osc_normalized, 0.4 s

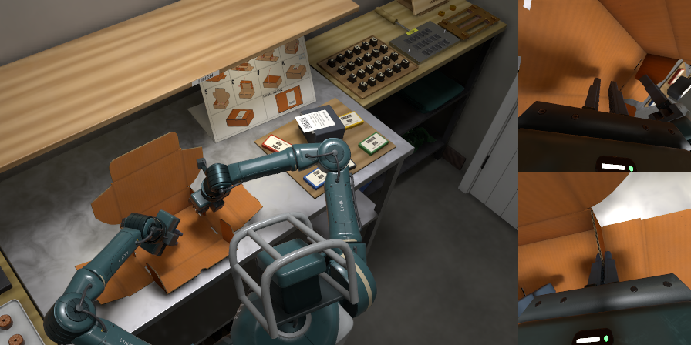R 495 -106 47, 32 1 -95, 2 -100 0, 3. L 456 17 49, 12 -54 -83, 27 -79 55, 16. Base. Camera -332 475 1377, 48 -45 -75, -63 -77 7

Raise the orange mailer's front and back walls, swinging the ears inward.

[0.000, 0.000, 0.000, 0.000, 0.000, 0.000, 0.92, -0.131, 0.126, 0.158, 0.111, 0.183, 0.420, -0.35, 0.000, 0.000, 0.000]
